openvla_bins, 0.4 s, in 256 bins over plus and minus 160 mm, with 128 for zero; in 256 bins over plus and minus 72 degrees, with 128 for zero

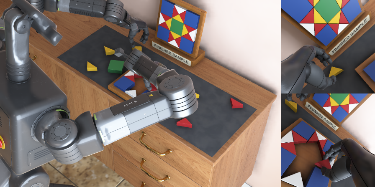R 46 -33 1751, 0 69 72, 66 -55 52, 18, tips 15 29 124, 24 61 126, 6 62 125, -10 42 58, -22 42 52. L -10 -210 1920, 0 70 71, -77 46 -44, 33, tips 15 -23 125, 24 -70 125, 6 -71 126, -10 -40 66, -22 -39 60. Camera 1292, 0 -69 -72

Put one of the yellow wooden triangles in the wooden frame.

128 128 128 128 128 128 7 128 128 128 128 128 128 128 128 128 128 128 128 128 128 128 128 127 133 129 126 126 88 128 128 128 128 128 128 128 128 128 128 128 128 128 128 128
